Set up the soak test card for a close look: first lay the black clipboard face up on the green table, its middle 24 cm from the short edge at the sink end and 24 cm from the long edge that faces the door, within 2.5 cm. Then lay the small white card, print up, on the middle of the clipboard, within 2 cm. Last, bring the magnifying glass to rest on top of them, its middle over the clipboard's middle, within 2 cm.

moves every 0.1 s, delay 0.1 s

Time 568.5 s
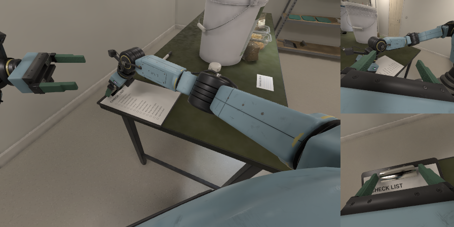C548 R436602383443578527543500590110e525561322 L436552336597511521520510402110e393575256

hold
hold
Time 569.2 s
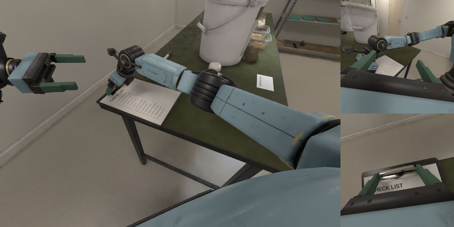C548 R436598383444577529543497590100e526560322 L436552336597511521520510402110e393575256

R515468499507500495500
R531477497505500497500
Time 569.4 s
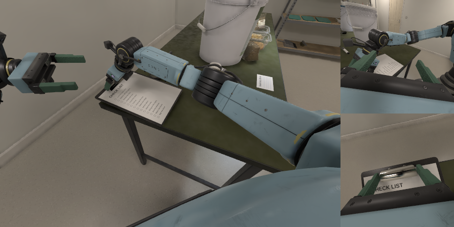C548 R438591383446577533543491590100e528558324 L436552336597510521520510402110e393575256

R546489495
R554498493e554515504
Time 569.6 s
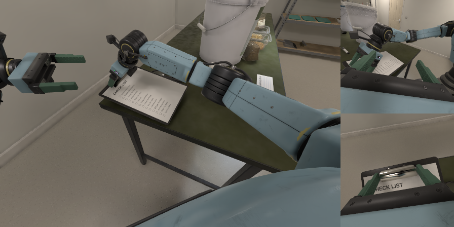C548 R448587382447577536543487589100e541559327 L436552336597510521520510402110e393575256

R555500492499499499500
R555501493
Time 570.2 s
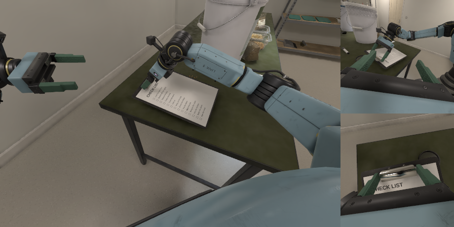C548 R484586377447577536542487590100e576563323 L436552336597510521520510402110e393575256

R556501496
R556501497
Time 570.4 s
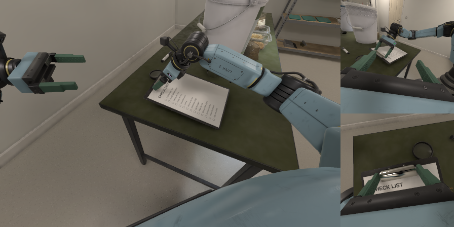C548 R496587376447577535542487590100e586562320 L436552336597510521520510402110e393575256

R556501497500499500500
R555502497
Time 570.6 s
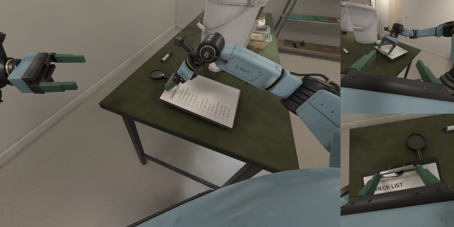C548 R508587375446577535541487590100e597560315 L436552336597510521520510402110e393575256

R553506497499499500500
R545515496496499501500
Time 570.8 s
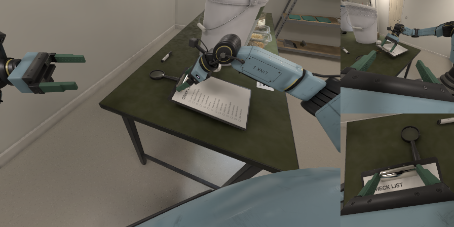C548 R519588374446577535541488591100e605557309 L436552336597510521520510402110e393575256

R534523496493500502500
R522526497492500502500
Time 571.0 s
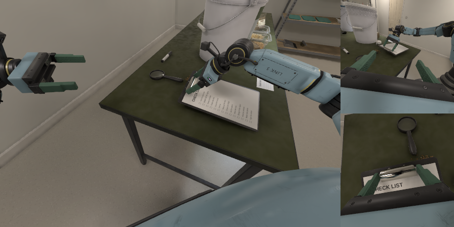C548 R527592373445577530541493591100e610556305 L436552336597511521520510402110e393575256

R513526498494500502500
R505521499
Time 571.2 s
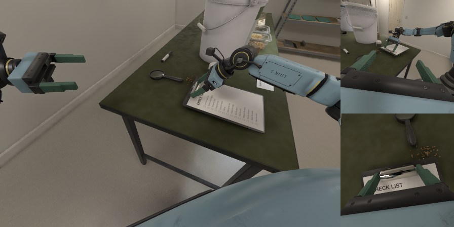C548 R530596373444578527541498591100e611556304 L436552336597511521520510402110e393575256

R502516499499500501500
R500508499
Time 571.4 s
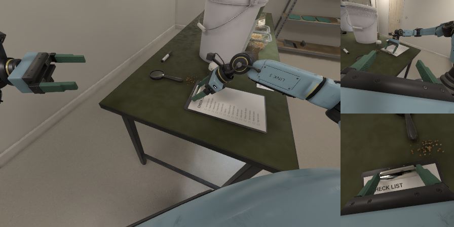C548 R530600373443578527540498591100e611557304 L436552336597511521520510402110e393575256

hold
hold
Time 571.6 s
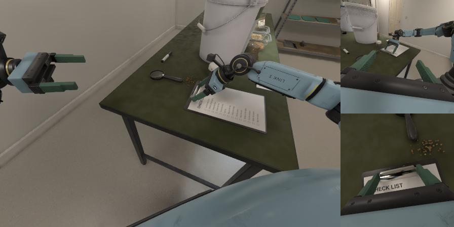C548 R530600373442577527540498591100e611558303 L436552336597511521520510402110e393575256

R501503499
R500501499498500500510
R500500499
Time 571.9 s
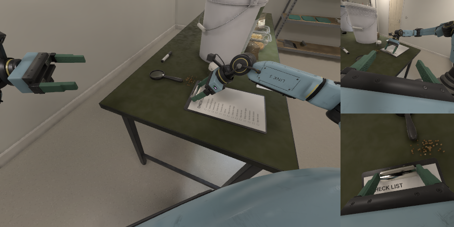C548 R530600373442577527540498591099e611558303 L436552336597510521520510402110e393575256

hold
hold
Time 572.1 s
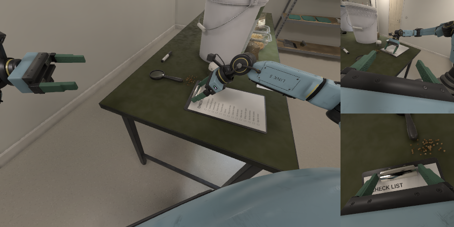C548 R530601373443578526540499591109e611558303 L436552336597511521520510402110e393575256

R500498500
R502488501499502499500
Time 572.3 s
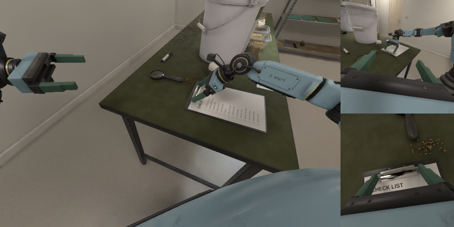C548 R530600373442578526540500591109e611558303 L436552336597511521520510402110e393575256

R506477501499504499495
R512472502497509498500
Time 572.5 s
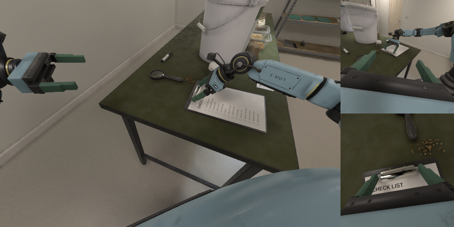C548 R531599373443578526541500591109e611557303 L436552336597511521520510402110e393575256

R518473504494515498490
R521477505493517497500
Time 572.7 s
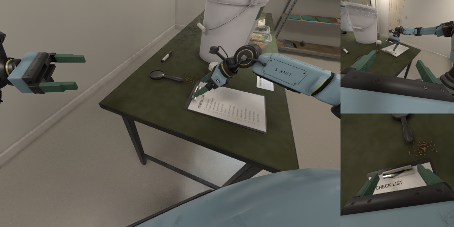C548 R534591373447580528550502587100e613552303 L436552336597511521520510402110e393575256

R523482504493517497495
R526487504493517497500
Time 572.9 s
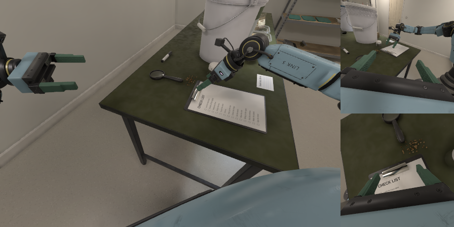C548 R538587374451582530558505581099e614551303 L436552336597511521520510402110e393575256

R530490505493517497495
R535494506494517497500
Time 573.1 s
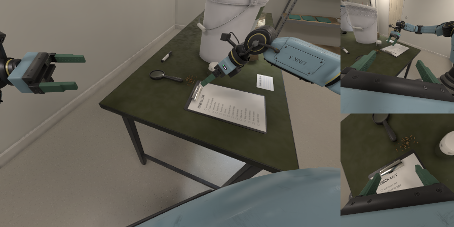C548 R543584375456584532568508573094e615549302 L436552336597511521520510402110e393575256

R539496507494518497495
R540499506493518497500
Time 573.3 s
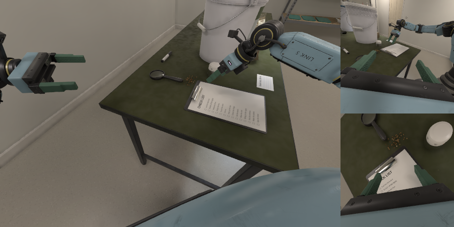C548 R551582376462586533577509563090e617546301 L436552336597510521520510402110e393575256

R539500506493517497495
R537501506493517497500
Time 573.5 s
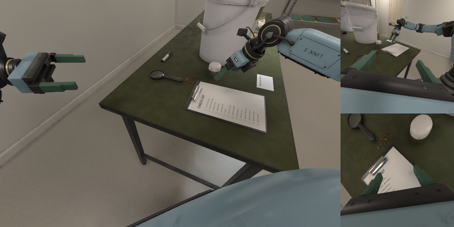C548 R561582377470589533587511549080e619544298 L436552336597511521520510402110e393575256

R537501506494517497495
R538502505494517497500
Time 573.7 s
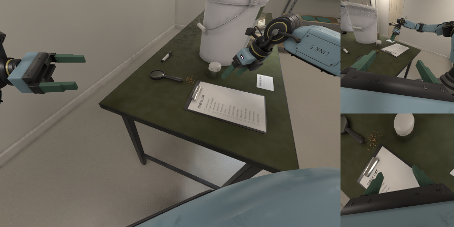C548 R567582378474591532591512540080e620543298 L436552336597511521520510402110e393575256

R539502505493517497495
R539503505493518497500
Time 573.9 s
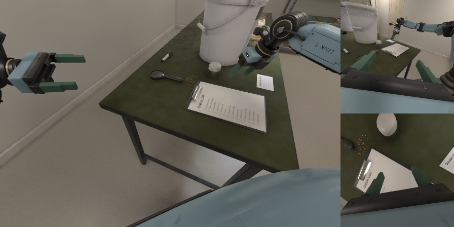C548 R578582379481593531596511524070e620542297 L436552336597511521520510402110e393575256

R538505505493518497496
R536507504493517497500
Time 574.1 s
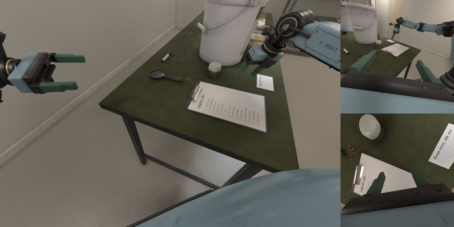C548 R584583380486595528599511513070e621542297 L436552336597511521520510402110e393575256

R534509504494517497495
R533510504494517496500
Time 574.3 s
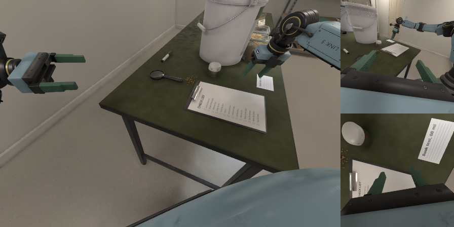C548 R592584381491596525600509500066e620542298 L436552336597511521520510402110e393575256

R531511504493517496495
R527513503493516497500
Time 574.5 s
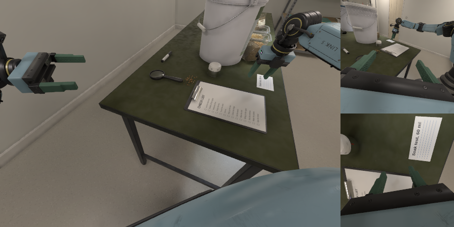C548 R599586382496598521599507486061e619543299 L436552336597511521520510402110e393575256

R525513502494515497500
R520511502496512498500
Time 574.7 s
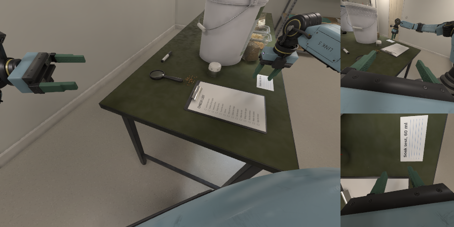C548 R607590382501599515596503471056e617545302 L436552336597511521520510402110e393575256

R513508501497509498500
R506505501
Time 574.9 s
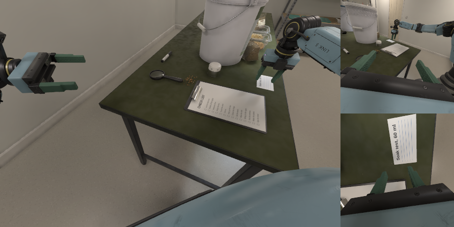C548 R610592382503599512594501465056e616545302 L436552336597511521520510402110e393575256

hold
hold
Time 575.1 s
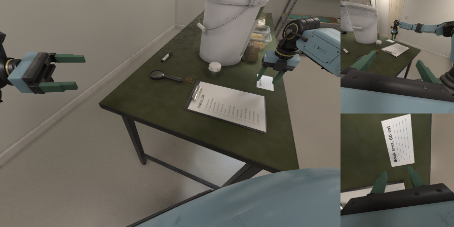C548 R612593383505599511592500461056e615545303 L436552336597511521520510402110e393575256

hold
R506507502499502501500
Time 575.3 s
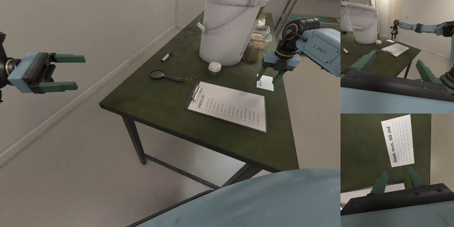C548 R612593383505599511592500461056e615546303 L436552336597511521520510402110e393575256

R512514505498503501500
R515519508497504501500
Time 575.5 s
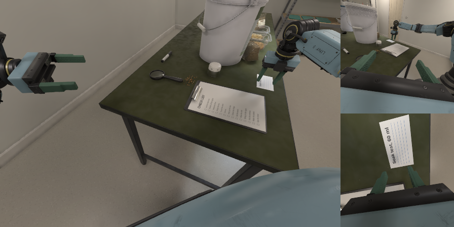C548 R614595383504599510591500459056e615546304 L436552336597511521520510402110e393575256

R515519508497504501500
R510517505498502501500
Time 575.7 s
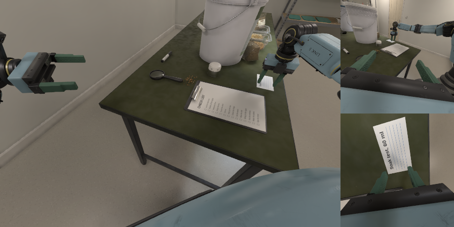C548 R617599385503600507590500457056e612547306 L436552336597511521520510402110e393575256

R504513501
R501510500
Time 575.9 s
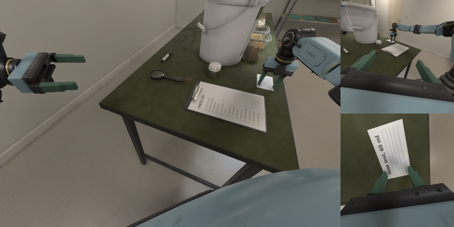C548 R619602386503600506590500456056e609549308 L436552336597511521520510402110e393575256

R500508500
hold
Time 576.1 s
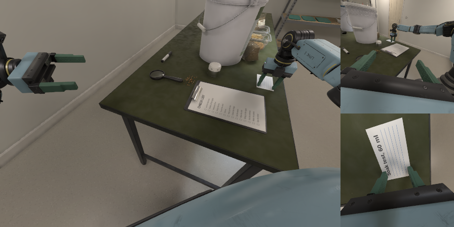C548 R619603386503600506590500456056e609549309 L436552336597510521520510402110e393575256

hold
R501507499500505500500
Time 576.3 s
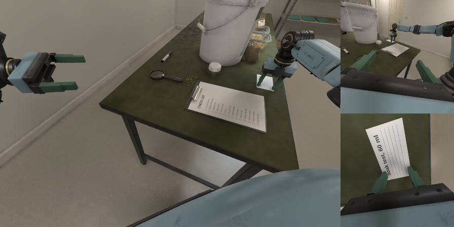C548 R619603386503600506590500456056e609549309 L436552336597510521520510402110e393575256

R501507498500509500500
R502507497499513500500
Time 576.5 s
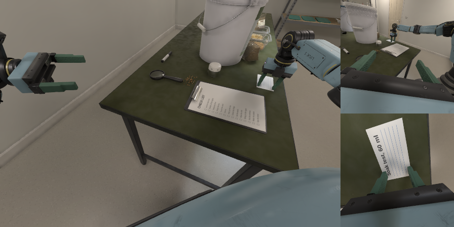C548 R619603386503600507588500452056e610549309 L436552336597510521520510402110e393575256

R502507497499516500500
R503507497499518500500
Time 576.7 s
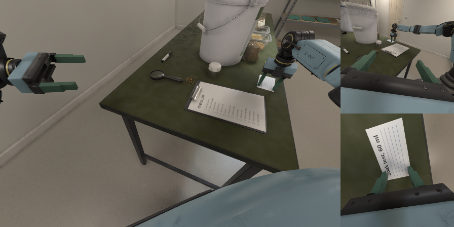C548 R619603385504600506583500444056e610549308 L436552336597510521520510402110e393575256

R503507496499518500500
R503507496500518499500
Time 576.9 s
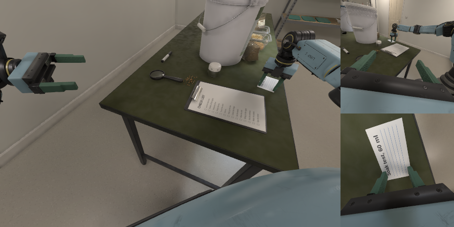C548 R620603385504600505575500434056e610549308 L436552336597510521520510402110e393575256

R503507496500519499500
R503507496499519500500
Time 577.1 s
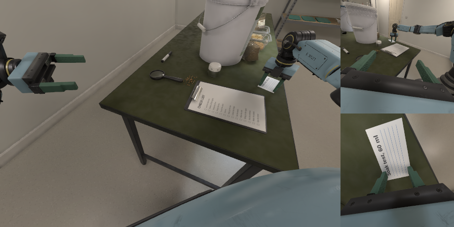C548 R620603384505600505563501422055e611549307 L436552336597510521520510402110e393575256

R502507496499518500500
R502507496499517500500
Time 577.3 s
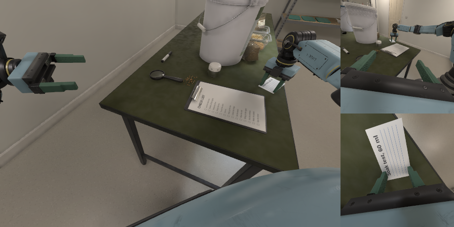C548 R621603383505600504552501415055e611549307 L436552336597510521520510402110e393575256

R503507496499516499500
R503507497499513499500
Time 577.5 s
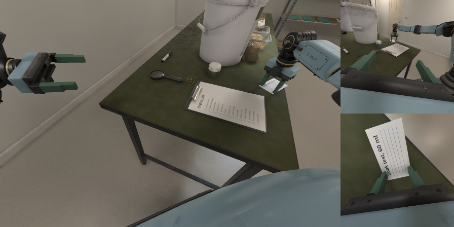C548 R621603383505600503545501411055e611549307 L436552336597510521520510402110e393575256

R502507498499510499500
R502507498
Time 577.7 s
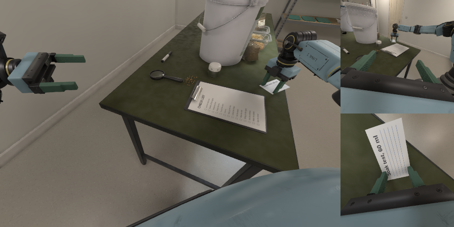C548 R621603382506600503537500407056e611549307 L436552336597510521520510402110e393575256

hold
hold
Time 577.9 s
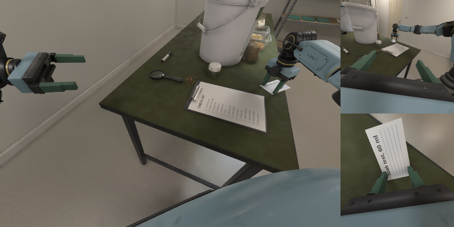C548 R621603382506600503535500406056e611549307 L436552336597510521520510402110e393575256

R502506498499505500500
R502506497500509500500
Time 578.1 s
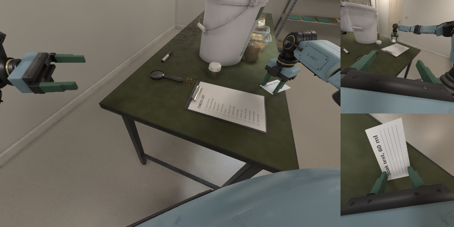C548 R622603382506600502533500405056e611549307 L436552336597510521520510402110e393575256

R503506496500514499500
R502506496499517499500
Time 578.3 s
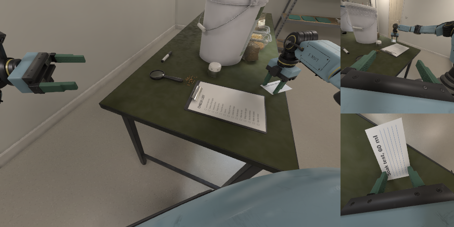C548 R622603381506600503524501403055e612549306 L436552336597510521520510402110e393575256

R502506496499518499500
R503507496499519500500
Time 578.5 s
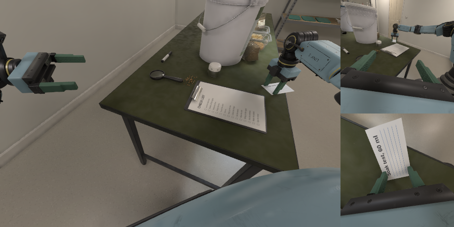C548 R622603381506600501511501401055e612549306 L436552336597510521520510402110e393575256

R503507495499519500500
R502507495499519499500
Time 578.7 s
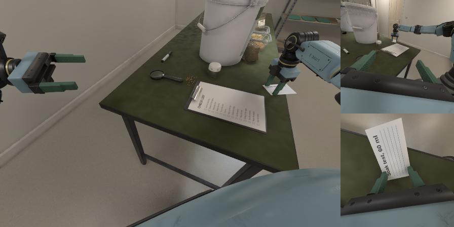C548 R623603380506600501501501400055e612549306 L436552336597510521520510402110e393575256

R502506495499518499500
R503506496499517500500
